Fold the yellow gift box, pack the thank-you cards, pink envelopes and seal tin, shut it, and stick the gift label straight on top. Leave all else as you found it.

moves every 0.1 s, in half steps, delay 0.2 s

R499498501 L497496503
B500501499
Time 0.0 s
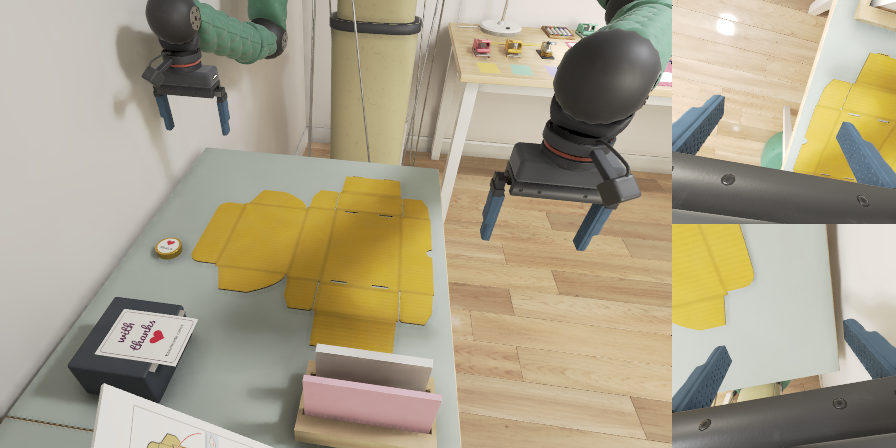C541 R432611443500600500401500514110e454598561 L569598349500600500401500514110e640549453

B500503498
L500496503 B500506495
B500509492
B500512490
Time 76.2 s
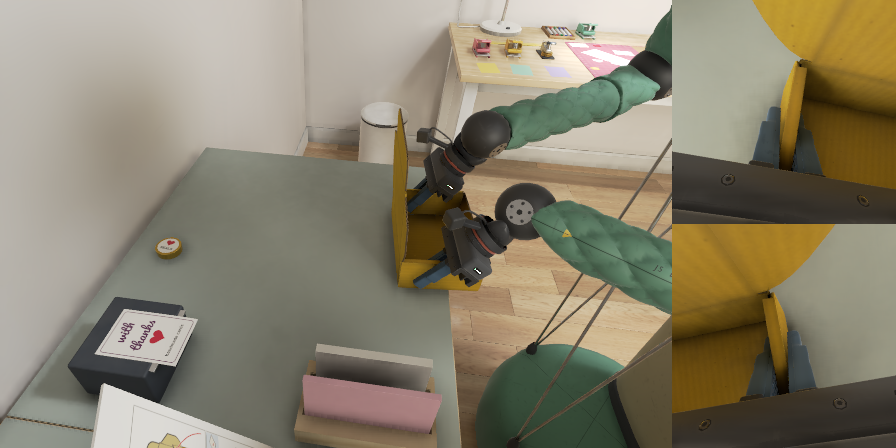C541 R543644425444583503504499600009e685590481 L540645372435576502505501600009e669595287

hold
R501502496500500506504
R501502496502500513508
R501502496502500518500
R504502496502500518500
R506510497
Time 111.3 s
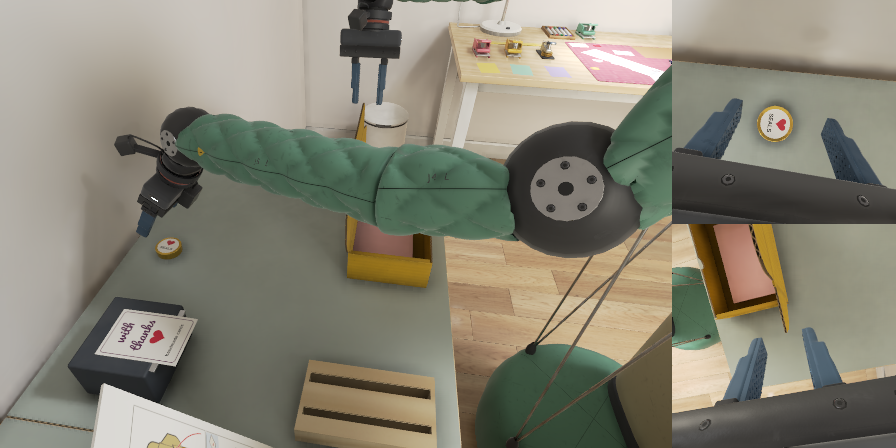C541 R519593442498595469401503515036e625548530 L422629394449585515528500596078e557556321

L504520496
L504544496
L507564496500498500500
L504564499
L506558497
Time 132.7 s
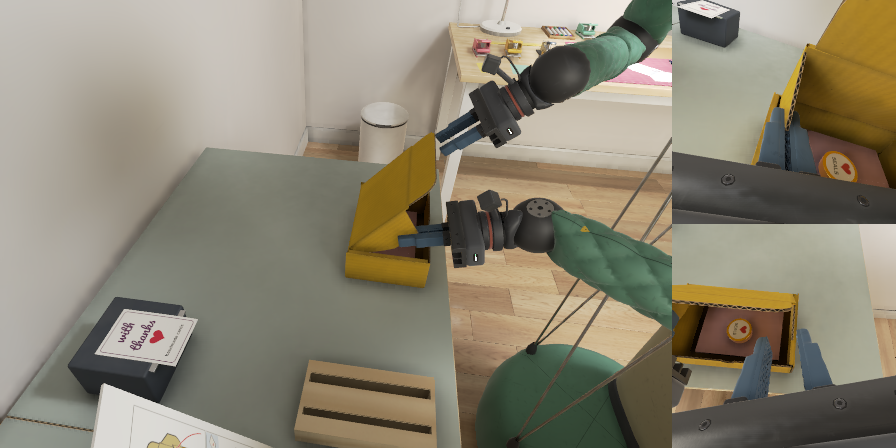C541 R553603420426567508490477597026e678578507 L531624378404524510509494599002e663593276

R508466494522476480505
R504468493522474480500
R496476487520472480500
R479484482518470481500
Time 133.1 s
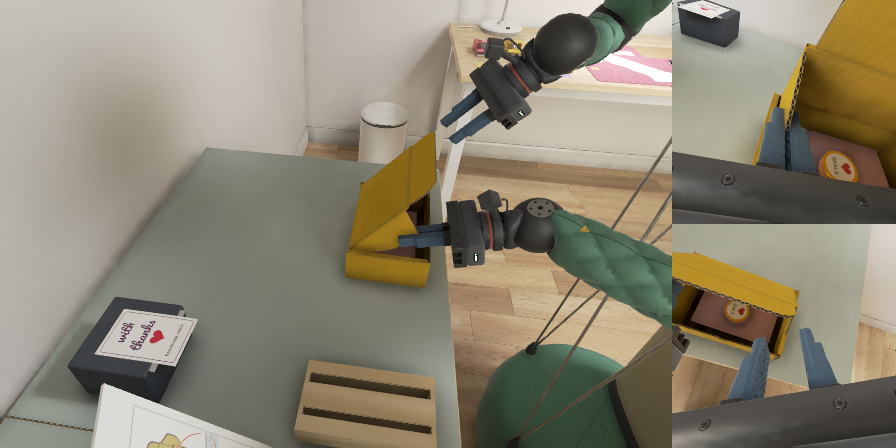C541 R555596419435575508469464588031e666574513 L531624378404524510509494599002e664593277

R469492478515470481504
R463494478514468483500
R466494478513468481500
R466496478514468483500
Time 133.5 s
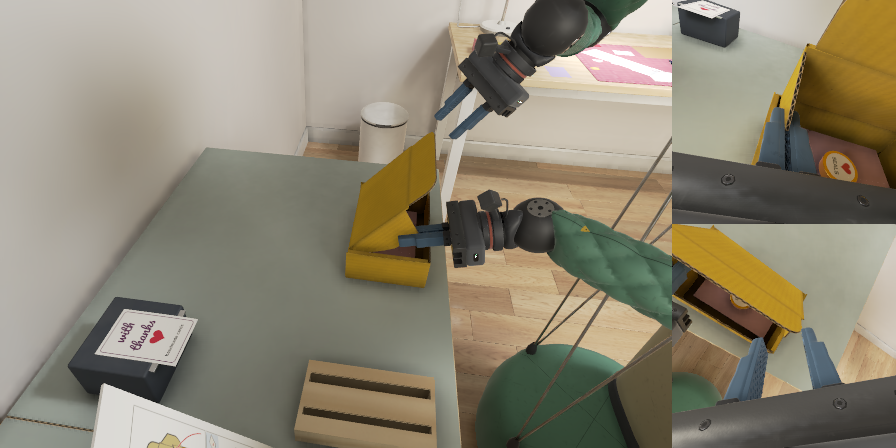C541 R551593416444583506447459574035e652572514 L531624378404524510509494599002e664593276

R466496478514468483504
R467496479511470483500
R467494479511470483503
R467494479514468483500
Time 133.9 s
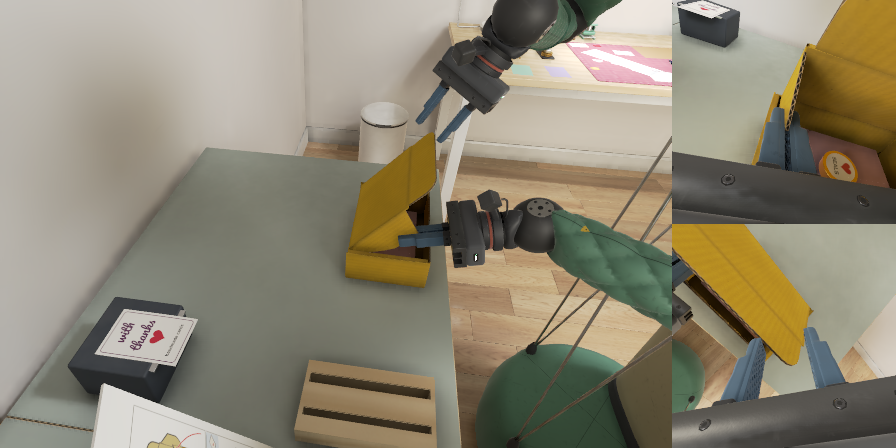C541 R543592412454589502427460555039e637568513 L531624378404524510509494599002e664592276

R466494478514468483500
R467494479514468483500
R470496482513470484503
R477500480511476486500
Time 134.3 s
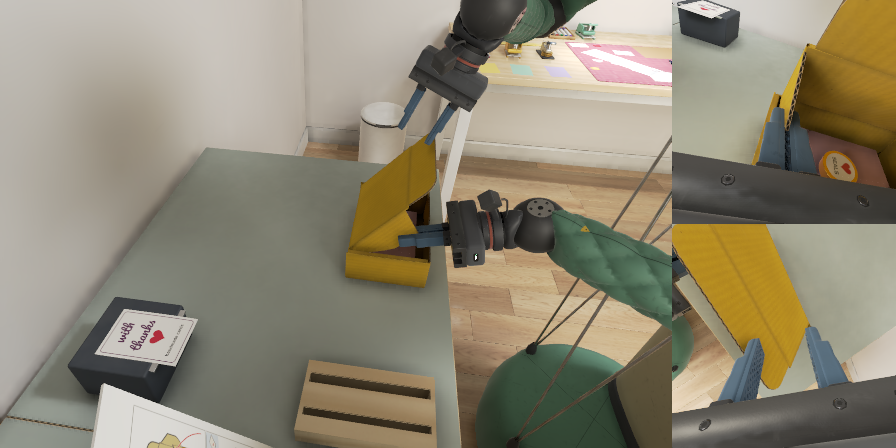C541 R537592409463593501413465536042e623565510 L531624378404524510509494599002e664592276

R493514476507484490500
R514532469
R528548471501498499505
R531554483
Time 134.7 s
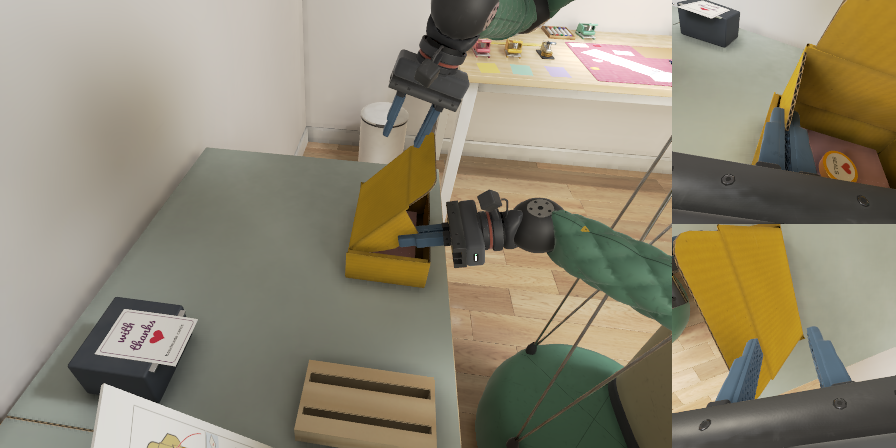C541 R531593404474596503405474515045e612562506 L531624378404524510509494599002e664592276

R517556494500500500503
R497566500
R480564503499500501487
R473548505
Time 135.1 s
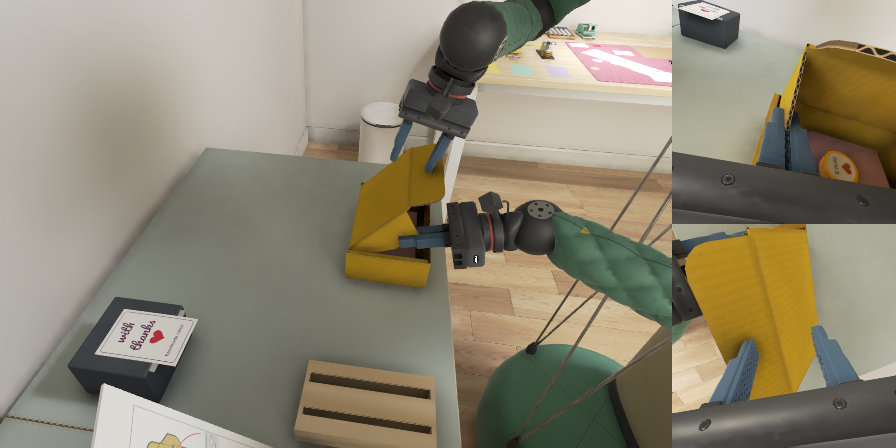C541 R536603400475597504404475514053e615565504 L531625377403523510509494599002e664592276

R482532504500500503474
R496518501 L503496500501500499500
R504506499
hold
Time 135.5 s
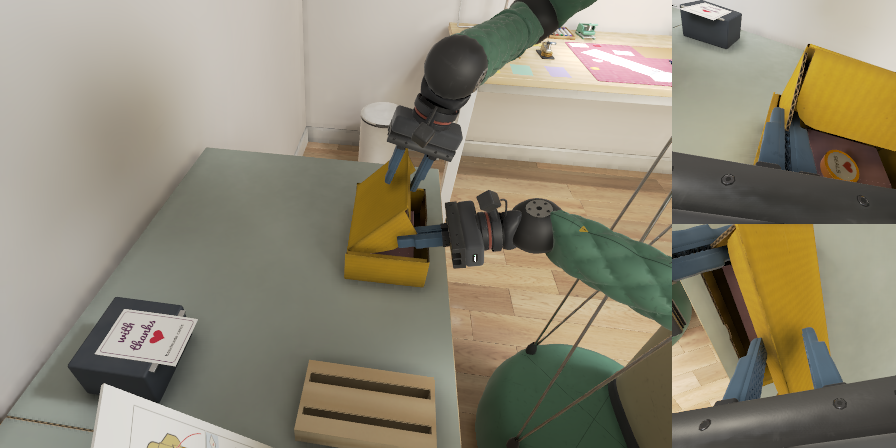C541 R532613401475597503404475514027e616567503 L530625377403524509508495600002e664593277

hold
hold
hold
L504496501503502500513
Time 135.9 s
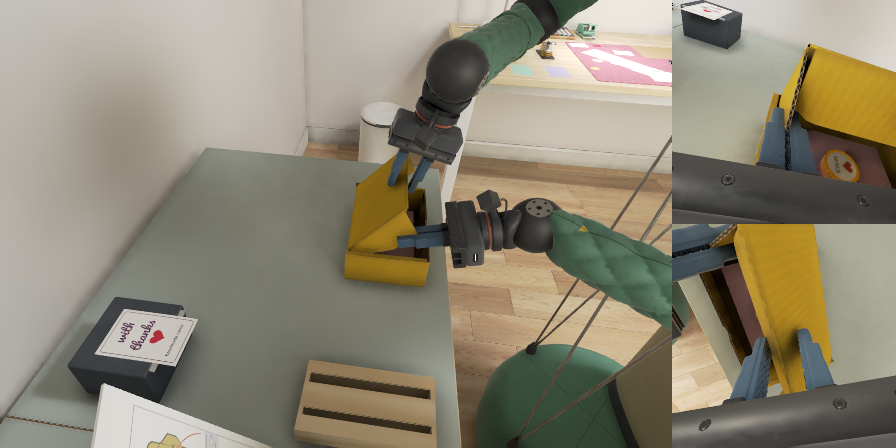C541 R533614401474597503404474514027e617567503 L530625377403524509508495600002e664593277

hold
hold
hold
L517494497
L541488495e520494486
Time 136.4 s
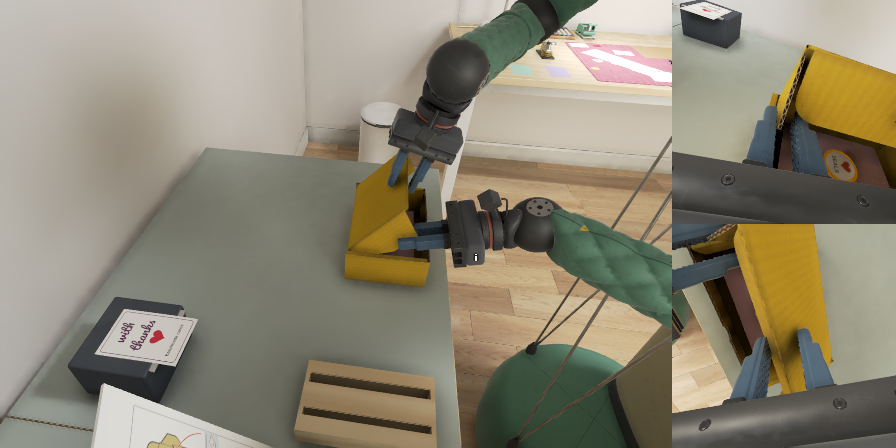C541 R533614401474597503404474514027e617567503 L531624377403524509508494600015e664593277

L562484491499500499500e534490477
L571480485497500500500
L555480475490504502500
R500500500 L526484461482506502503
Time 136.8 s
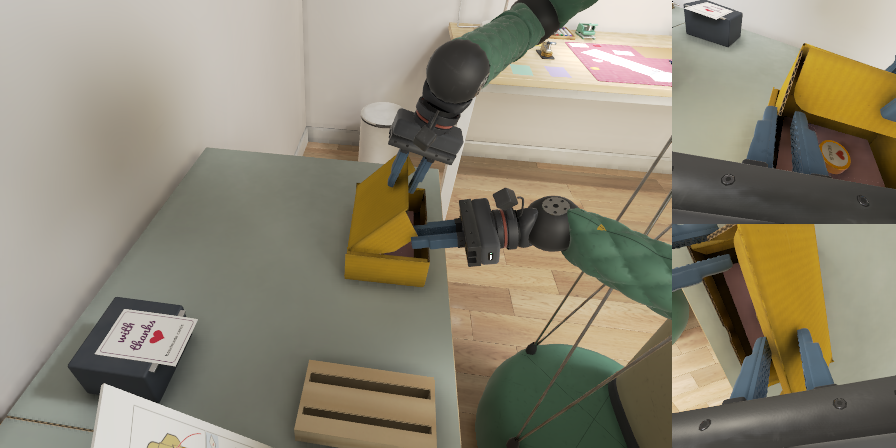C541 R533614401474597503404474513027e617567503 L538623377404525509508494599015e669591274

R503502500501500504497 L499484446473510502504
R507508499502500513508 L491486435467512502500e469472425
R513514498502502518507 L489484431466512503500e464466417
R516518498502502521500 L491484429465512505500
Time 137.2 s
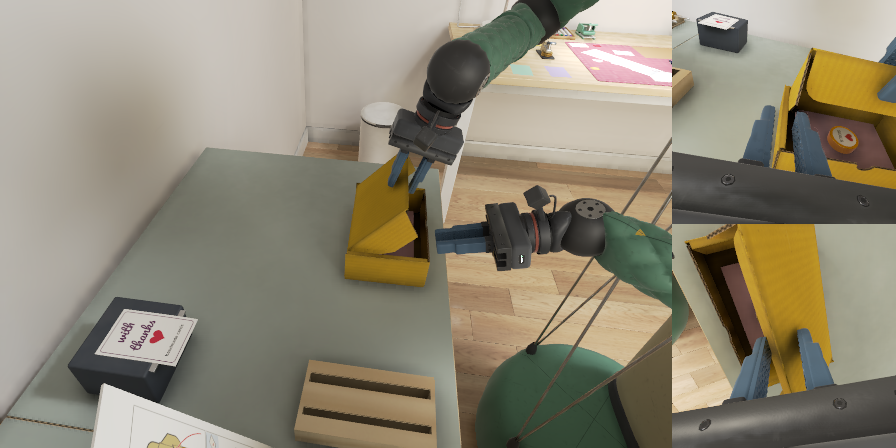C541 R533614401473596503405473513027e617567503 L544619369404525511513506599019e672587264

R516518498503500523500 L492482431465512502504
R516520498505500524500 L492482431465512502500
R514520500503500523500 L491482432465512502500e461452420
R513520498502500524500 L489484431463512503500
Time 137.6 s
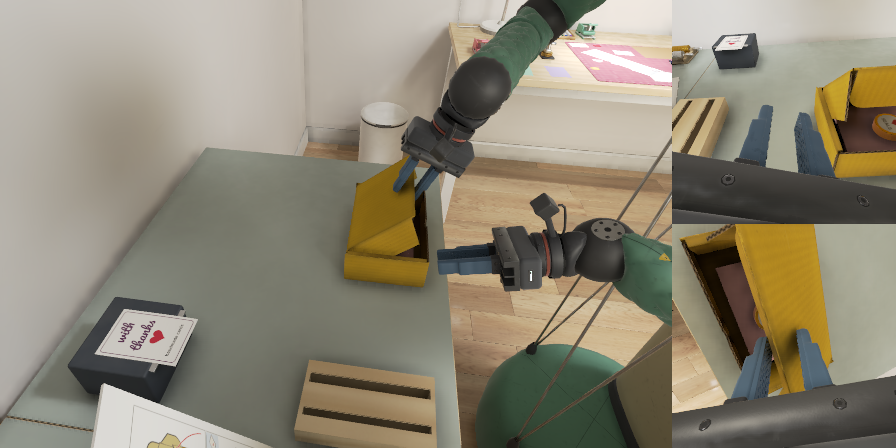C541 R535617400460591506410459513026e623569504 L542616355404527513521531593023e666579247

R511520500502500524500 L488482432465512502504
R513522501503500525500 L489482431465512502500
R510520501505500524500 L487484437463514503500
R510520501503500523500e520508500 L481488445463514503500e453448443
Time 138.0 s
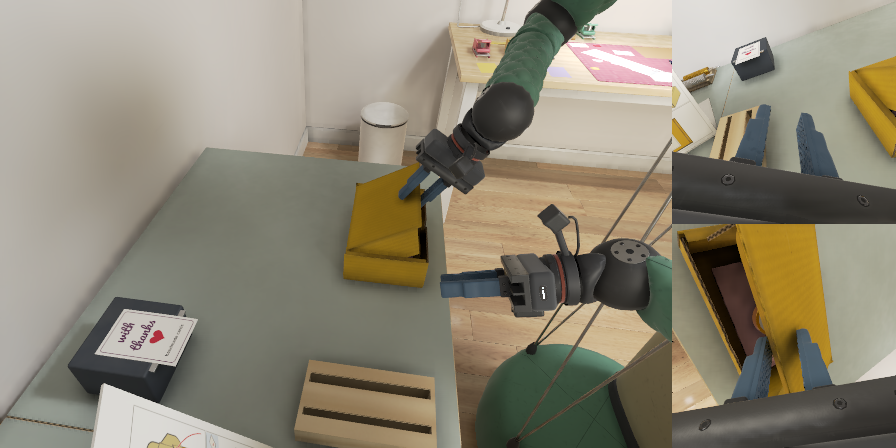C541 R537621400447584507417446512026e629571505 L540614342405528514527551582027e660569231

R510518501502500518510e516506498 L468490455465512502503e444456457
R509516503502500513500e513504498 L454494467465512502500e442468471
R509510503500502500505e503502497 L440498478465512502500e435480487
R510504501497500483500 L428502491465512502500e428492499
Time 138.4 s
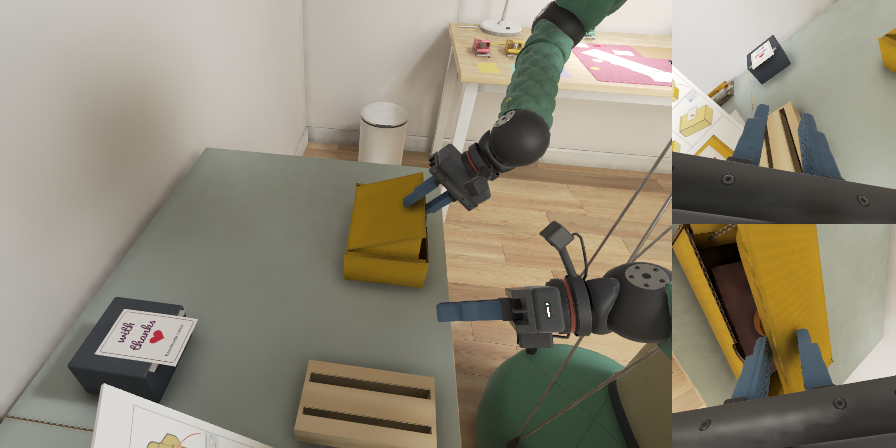C541 R539626399432573509428432510026e634573505 L535611328406531515534572560030e651558218

R510500501495500473497 L417504500465512502500e422498511
R511500503495500468503 L412506507465512502500e420502517
R513498501494500466507 L411506508465512502500e418502521
R511498500494500466500 L411508508465512502500e418500524
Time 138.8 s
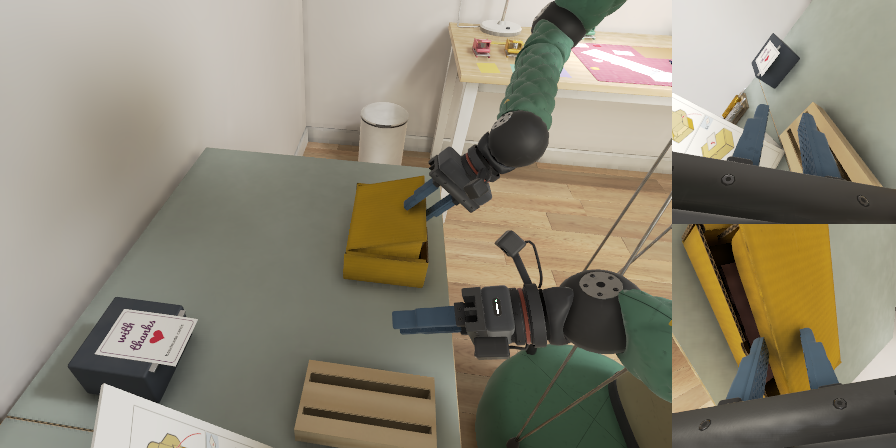C541 R541627399438578509422438511032e633572505 L520612325407534515537585537030e637555217

R511498500495500465504 L405510508466512503500e418502529
R511500500495500465500 L403514508470512505500e423506536
R511502500495500465500 L398522510476510507500e430516546
R511504500495500465500 L398528510483506509500e440526556
